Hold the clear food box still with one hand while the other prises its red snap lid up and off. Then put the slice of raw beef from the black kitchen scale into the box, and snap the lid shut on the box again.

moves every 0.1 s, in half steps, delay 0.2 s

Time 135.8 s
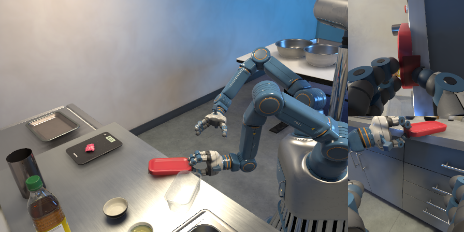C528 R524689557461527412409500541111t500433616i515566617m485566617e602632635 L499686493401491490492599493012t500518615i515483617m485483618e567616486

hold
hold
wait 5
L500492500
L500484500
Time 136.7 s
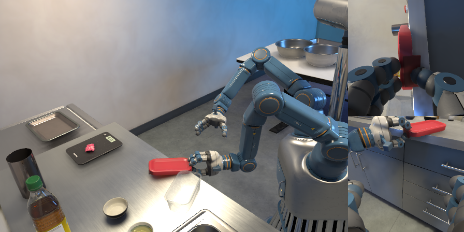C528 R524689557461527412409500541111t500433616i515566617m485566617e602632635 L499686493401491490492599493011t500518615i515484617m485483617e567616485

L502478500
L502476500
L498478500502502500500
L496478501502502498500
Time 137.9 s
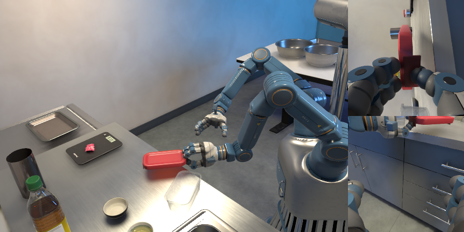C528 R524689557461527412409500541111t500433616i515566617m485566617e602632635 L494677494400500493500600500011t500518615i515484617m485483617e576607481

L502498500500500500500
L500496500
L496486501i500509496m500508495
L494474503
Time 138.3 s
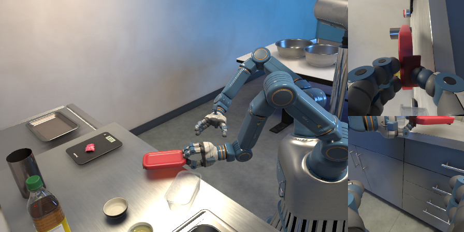C528 R524689557461527412409500541111t500433616i515566617m485566617e602632635 L494677494400500493500600501011t500518615i515484617m485483617e576606480

L491466505
L485462508
L473468512500502498500
L462478517500504498500
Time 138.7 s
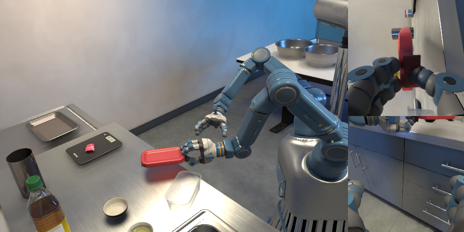C528 R524689557461527412409500541111t500433616i515566617m485566617e602632635 L492671495400500493500600500011t500518615i515484618m485483617e580603480

L449488525502506498500
L440496531501506496500
L436500531499508496500
L436500533499508496500
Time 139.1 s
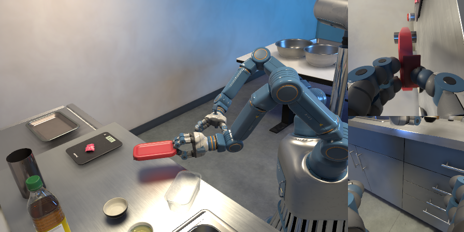C528 R524689557461527412409500541111t500433616i515566617m485566617e602632635 L482667499400502497502600501011t500518615i515484618m485483617e578605481

L438500533501508496500
L438500533501508496500
L436502531501508496500
L436502531501508496500
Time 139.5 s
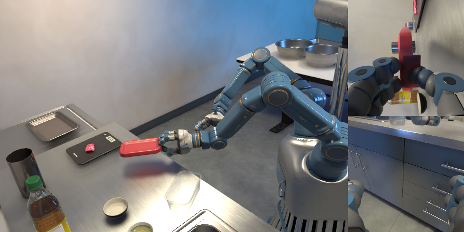C528 R524689557461527412409500541111t500433616i515566617m485566617e602632635 L467667507400505502505600501011t500518615i515484618m485483617e572610485

L436500533501506496500
L438500533499506496500
L438500533499508496500
L437502529501508496500
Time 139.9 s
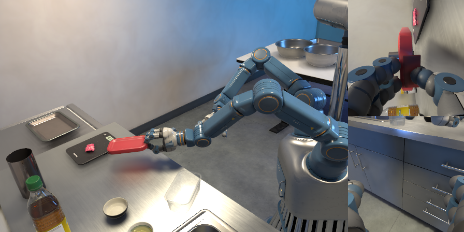C528 R524689557461527412409500541111t500433616i515566617m485566617e602632635 L453667514401508508508600502011t500518615i515484618m485483617e565619489

L445502524502506498500
L456502520500504498500
L466504517500504500500
L471504512
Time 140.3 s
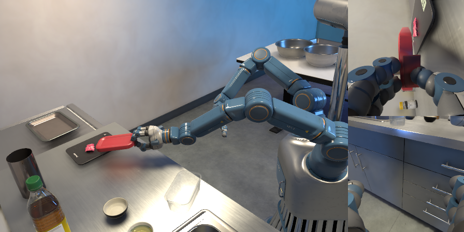C528 R524689557461527412409500541111t500433616i515566617m485566617e602632635 L440667520401511512511599502011t500518615i515484618m485483617e560629493

L473504508500502500500
L473502508
L473502508
L473504510
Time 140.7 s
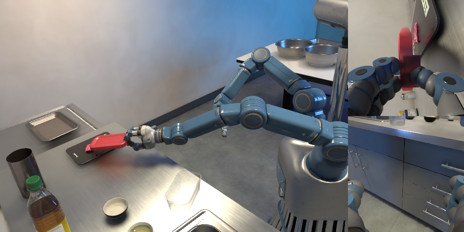C528 R524689557461527412409500541111t500433616i515566617m485566617e602632635 L433668523402511514512599501011t500518615i515484618m485483617e556637496

L473504508500502500500
L472504502500500498500
L470506490500496498500
L481502507500500500500
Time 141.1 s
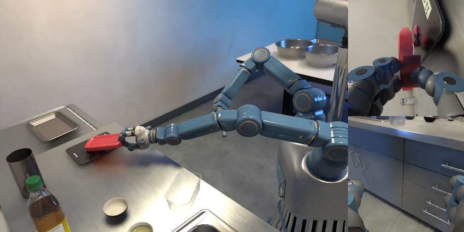C528 R524689557461527412409500541111t500433616i515566617m485566617e602632635 L426669524402512515512599501011t500518615i515484618m485483617e553649500

L495496523500504502500t500491495i500510494
hold
hold
hold
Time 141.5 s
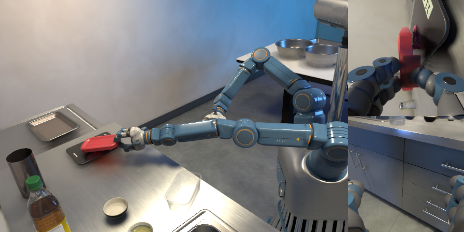C528 R524689557461527412409500541111t500433616i515566617m485566617e602632635 L423670526402512515513599501011t500518615i515484618m485483617e552660503

hold
hold
L499498492
L498500482502498500500
L497502478
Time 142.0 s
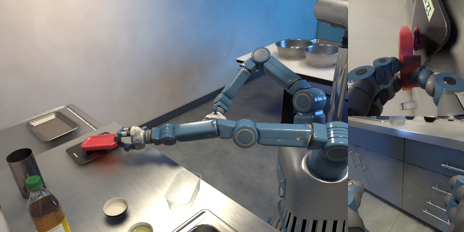C528 R524689557461527412409500541111t500433616i515566617m485566617e602632635 L423670526402512515512599501011t500518615i516485617m485483617e552661502

L497500480502498500500
L498502482502496500500
L498506484
L499510492
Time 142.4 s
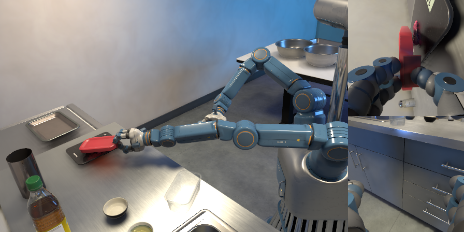C528 R524689557461527412409500541111t500433616i515566617m485566617e602632635 L422670521402512514513599503011t500518615i516485617m485483617e552661500

L499510496
L500508500
L502508500
hold
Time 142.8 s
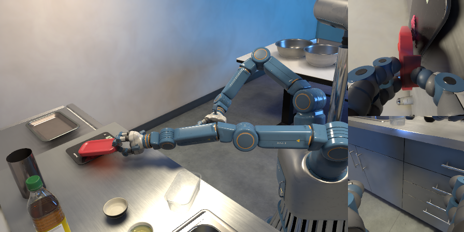C528 R524689557461527412409500541111t500433616i515566617m485566617e602632635 L422673519402512513513599503011t500518615i516485617m485483617e551663500

hold
hold
hold
hold
